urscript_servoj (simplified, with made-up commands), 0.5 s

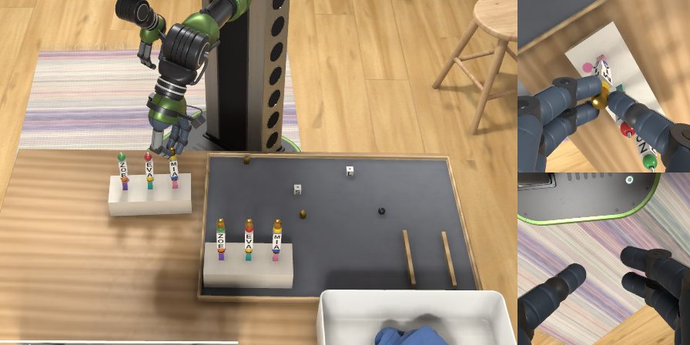R joints -20 -12 37 14 -63 10, 73 -199 641, 0 -1 -100, 100 0 0, 27, tips 0 -23 145, 12 22 147, -12 22 147. L joints 18 8 90 10 -59 165, 566 361 986, 0 0 -100, 100 9 0, 4, tips 0 11 145, 12 -10 146, -12 -10 146. Torso joints 819. Base. Camera 1330 1181 2102, -54 -42 -73, -63 78 2
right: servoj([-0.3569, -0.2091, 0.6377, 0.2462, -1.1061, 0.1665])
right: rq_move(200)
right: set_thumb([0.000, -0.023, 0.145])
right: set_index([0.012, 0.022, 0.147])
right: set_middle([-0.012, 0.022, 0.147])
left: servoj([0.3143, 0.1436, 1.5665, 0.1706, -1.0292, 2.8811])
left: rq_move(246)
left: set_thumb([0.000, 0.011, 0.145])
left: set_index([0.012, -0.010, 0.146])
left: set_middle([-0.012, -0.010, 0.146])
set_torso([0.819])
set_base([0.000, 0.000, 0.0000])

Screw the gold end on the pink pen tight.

right: servoj([-0.3556, -0.2090, 0.6378, 0.2453, -1.1067, 0.1660])
right: set_thumb([0.000, -0.023, 0.146])
right: set_index([0.012, 0.021, 0.147])
right: set_middle([-0.012, 0.021, 0.147])
left: servoj([0.4006, 0.2326, 1.4492, 0.6170, -1.3598, 2.0223])
left: rq_move(255)
left: set_thumb([0.000, 0.005, 0.143])
left: set_index([0.012, -0.005, 0.144])
left: set_middle([-0.012, -0.004, 0.144])
set_base([0.000, 0.000, 0.0001])
